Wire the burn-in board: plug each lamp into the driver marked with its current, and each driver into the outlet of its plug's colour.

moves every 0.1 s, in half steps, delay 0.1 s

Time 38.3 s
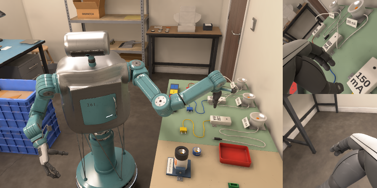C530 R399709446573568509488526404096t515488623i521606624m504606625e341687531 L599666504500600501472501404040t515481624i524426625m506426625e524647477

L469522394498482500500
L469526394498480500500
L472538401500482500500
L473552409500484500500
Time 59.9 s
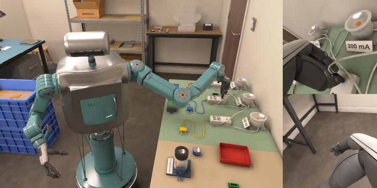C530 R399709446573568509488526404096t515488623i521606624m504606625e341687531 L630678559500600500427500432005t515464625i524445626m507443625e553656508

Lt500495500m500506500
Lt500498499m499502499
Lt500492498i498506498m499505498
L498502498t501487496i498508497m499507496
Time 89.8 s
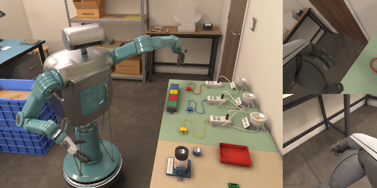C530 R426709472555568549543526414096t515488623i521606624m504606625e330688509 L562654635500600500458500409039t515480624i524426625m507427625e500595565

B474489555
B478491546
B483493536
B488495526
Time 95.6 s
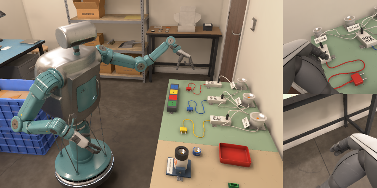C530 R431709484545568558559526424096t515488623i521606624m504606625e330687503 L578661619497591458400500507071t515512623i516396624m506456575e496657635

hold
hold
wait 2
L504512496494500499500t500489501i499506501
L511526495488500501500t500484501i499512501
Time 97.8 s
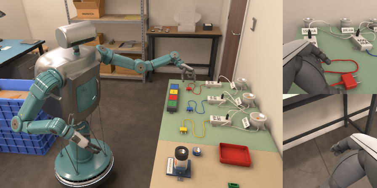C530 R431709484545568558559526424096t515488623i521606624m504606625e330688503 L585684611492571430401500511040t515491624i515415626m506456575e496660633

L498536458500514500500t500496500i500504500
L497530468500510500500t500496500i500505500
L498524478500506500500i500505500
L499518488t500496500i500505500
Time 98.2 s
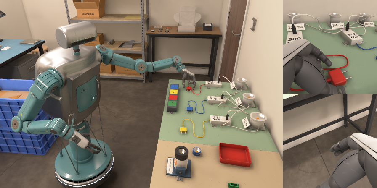C530 R431709483545568558559526424096t515488623i521606624m504606625e330688503 L584691604487571430402500519033t515486624i515421626m506456575e497658630

L501510494500502500500i500505500
Lt500496500i500505500
Lt500496500i500505500
Lt500496500i500506500
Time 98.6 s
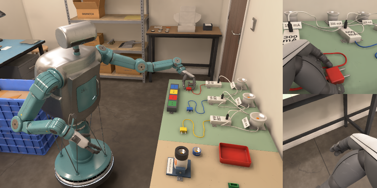C530 R431709483545568558559526424096t515488623i521606624m504606625e330688503 L584692603486571431402500519026t515482624i515425626m506457575e497657630

Lt500496500i500506500
Lt500496500i500506499
Lt500496500i500506499
Lt499500500i500504500
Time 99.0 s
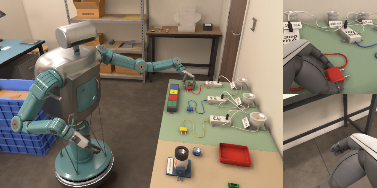C530 R431709483545568558559526424096t515488623i521606624m504606625e330688503 L584692603486571431402500519020t515479624i516430625m506457575e497657630

Lt501480495i502521494m500500498
Lt504460484i506540481m500500497
Lt507446471i510551467m500500497
Lm500500497
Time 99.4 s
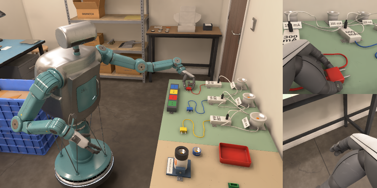C530 R431709483545568558559526424096t515488623i521606624m504606625e330688503 L584692603486571431402500519017t515476624i516432625m506456572e497657630

Lm500500497
Li510552467m500500497
Li511555467m500500497
hold
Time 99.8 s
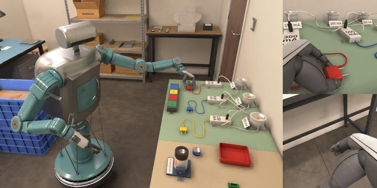C530 R431709483545568558559526424096t515488623i521606624m504606625e330688503 L584692603486571431402500519014t515471623i515427625m506456568e497658630

L502502498m500500497
hold
Li512556467m500500497
hold
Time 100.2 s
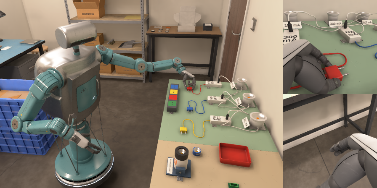C530 R431709483545568558559526424096t515488623i521606624m504606625e330687503 L584692603486571430402500519014t515471623i514427625m506456564e497657630

Lm500499498
hold
L500488500
L498462498
L495434491504504498500
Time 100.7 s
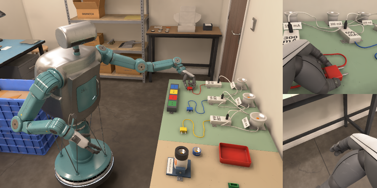C530 R431709484545568558559526424096t515488623i521606624m504606625e330688503 L584689603486571431402500519014t515469623i514426625m506455563e497658630

L488420483512512497500
L484426478519520496500
L486446476523526494500
L486464478525528493500
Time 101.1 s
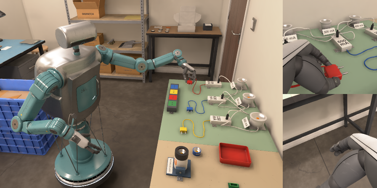C530 R431709483545568558559526424096t515488623i521606624m504606625e330688503 L581675599481579442405500531013t515468622i514425625m506455563e499653628

L484472478525530491500
L482476476525530489500
L482480476525528489500
L481484474524528486500
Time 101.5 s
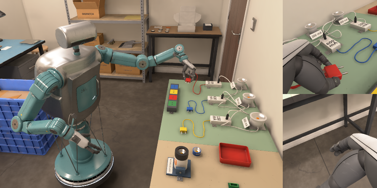C530 R431709483545568558559526424096t515488623i521606624m504606625e330688503 L578671595477590462414499550013t515468622i514424625m506455563e501649625

L481484474522528484500
L479486472522528484500
L477488471522528484500
L475490469520528484500
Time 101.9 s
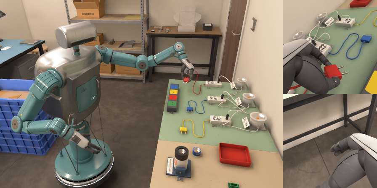C530 R431709483545568558559526424096t515488623i521606624m504606625e330688503 L573668590483597481425500567013t515468622i514424625m506455563e501650621

L473492471520528482500
L473494469518528482500
L473494469518530480500
L473496471516530480500
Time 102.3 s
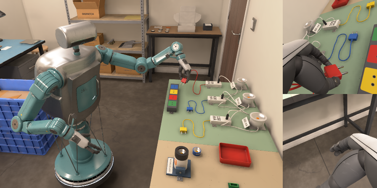C530 R431709483545568558559526424096t515488623i521606624m504606625e330688503 L568666585494600497440499580013t515468622i514424625m506455563e500654619

L473496471514528477500
L473498471514528477500
L471498471514528477500
L473500473512528477500
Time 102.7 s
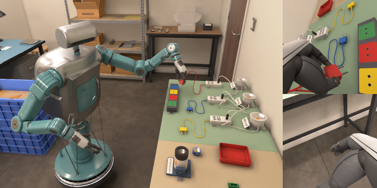C530 R431709483545568558559526424096t515488623i521606624m504606625e330688503 L563666579511599508458498591013t515468622i514424625m506455563e497659618

L473502473511528475500
L472502475509528475500
L472504475509528475500
L476504477507528475500
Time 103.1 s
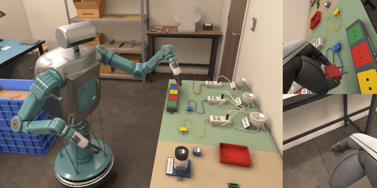C530 R431709483545568558559526424096t515488623i521606624m504606625e330688503 L558666574531594510476497597013t515468622i514424625m506455563e494665620

L476506477505528474500
L478506482505528474500
L478508482503528474500e481532510
L480510484503528474500
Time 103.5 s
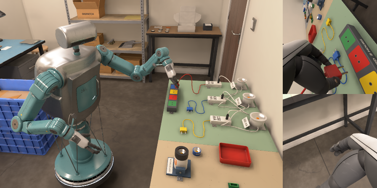C530 R431709484545568558559526424096t515488623i521606624m504606625e330688503 L554667570550586505495497600013t515468622i514424625m506455563e491671622

L482512484501528474500
L481514486499526472500
L481520486497526472500
L483528486498522478500
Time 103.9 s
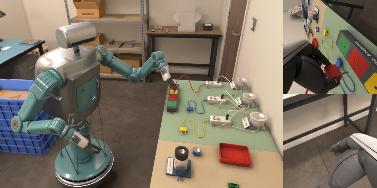C530 R431709483545568558559526424096t515488623i521606624m504606625e330688503 L551670566566575493514496599013t515468622i514424625m506455563e485678627

L487536491499514488500
L491534493498506496500
hold
hold
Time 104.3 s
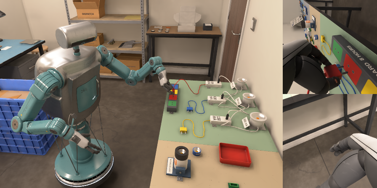C530 R431709483545568558559526424096t515488623i521606624m504606625e330688503 L549676564570571489520496598013t515468622i514424625m506455563e481682629

hold
hold
L502506504500502498500
L501510506498504496500
L501510506
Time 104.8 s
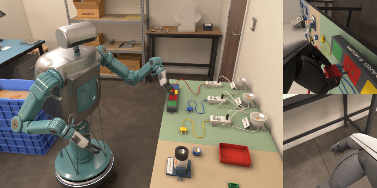C530 R431709483545568558559526424096t515488623i521606624m504606625e330688503 L549676565570570488521496598013t515468622i514424625m506455563e480682630

L500508502500502500500
L500508500
L500510500
L500508502498500500500
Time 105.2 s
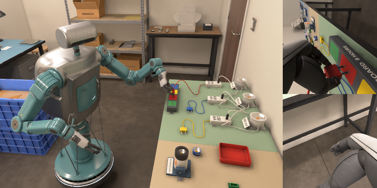C530 R431709483545568558559526424096t515488623i521606624m504606625e330688503 L549678565571570487522496597013t515468622i514424625m506455563e480683630

L500508502
L500508500498500502500
hold
hold
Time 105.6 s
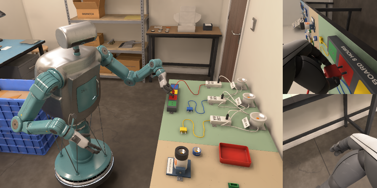C530 R431709484545568558559526424096t515488623i521606624m504606625e330688503 L549679565570570486522498597013t515468622i514424625m506455563e479684631

hold
L502508498
L502514498
L500520500498500500500
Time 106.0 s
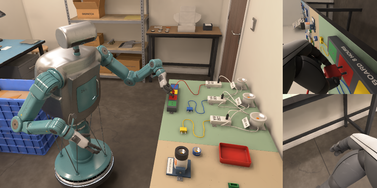C530 R431709484545568558559526424096t515488623i521606624m504606625e330688503 L549679565570570485522498597013t514468622i514424625m506455563e478684631

L502522502494500501500
L502526502494500503500
L502522502492500501500
L502526502492500503500e480516498
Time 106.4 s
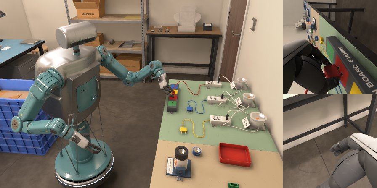C530 R431709484545568558559526424096t515488623i521606624m504606625e330688503 L549682566570569482522502597013t513467622i514424625m506455563e476686632

L502530502491500505500t510458475i513560466m500499499
L502534502491500505500
L502538504491500505500
L504538502493500505500
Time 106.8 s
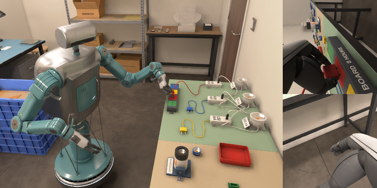C530 R431709484545568558559526424096t515488623i521606624m504606625e330688503 L549683566570567477522511597012t510465621i513421625m506454563e472688632

L502536500
hold
L502526498502502504500
hold
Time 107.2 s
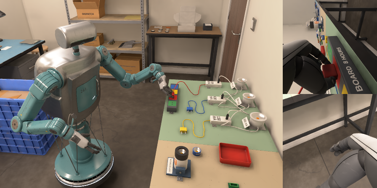C530 R431709484545568558559526424096t515488623i521606624m504606625e330688503 L549684567570567475522514597011t509463620i513420624m506454562e471689633

hold
L503520494514500501500t512462477i513564467
L501512490524500501500
L501504488526502501500
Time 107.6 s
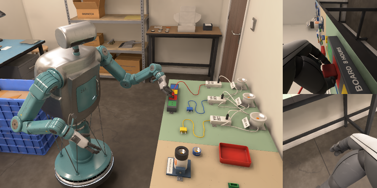C530 R431709484545568558559526424096t515488623i521606624m504606625e330688503 L549684567570567477521510597011t509463620i513420624m506454562e473688632

L501498488522502500500
L501494490516502500500
L501492492512500497500t509459474i513561468
L501492492508500499500
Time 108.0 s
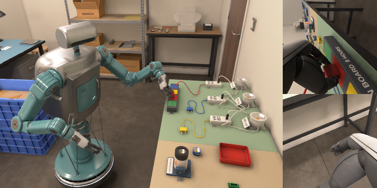C530 R431709484545568558559526424096t515488623i521606624m504606625e330688503 L549683566570570486522498597012t514466622i514422624m506454562e477685631

L501492492506500499500
Lt505457473i512560469
hold
hold
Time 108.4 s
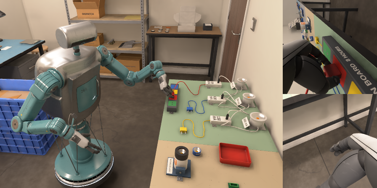C530 R431709484545568558559526424096t515488623i521606624m504606625e330688503 L550683566571570488522494597013t516466622i514423624m506454562e478684631

L500500500500500500500
hold
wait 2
L500500500500500500500
Lt504458473
